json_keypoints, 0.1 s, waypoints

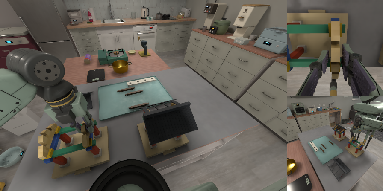R 482 127 984, -1 0 -100, -1 -100 0, 25. Base. Camera 234 -25 1337, 68 -21 -70, -30 -95 0
{"arm": {"points": [484.0, 127.3, 1103.8, 482.5, 149.8, 983.8, 481.9, 104.4, 983.9]}, "base": [0.0, 0.0, 0.000]}

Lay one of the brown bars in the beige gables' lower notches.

{"arm": {"points": [482.8, 127.3, 1133.8, 482.5, 149.8, 1013.8, 482.0, 104.4, 1013.9]}, "base": [-0.5, 0.1, 0.000]}
